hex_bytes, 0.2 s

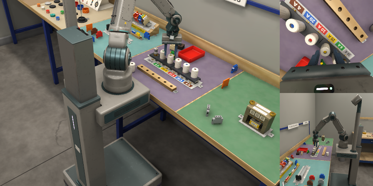R 205 863 1485, 1 100 1, -100 1 4, 47. Base. Camera 968, 2 62 79, 100 -3 0

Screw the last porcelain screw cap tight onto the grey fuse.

81593777F7FA80E31D92D800800800
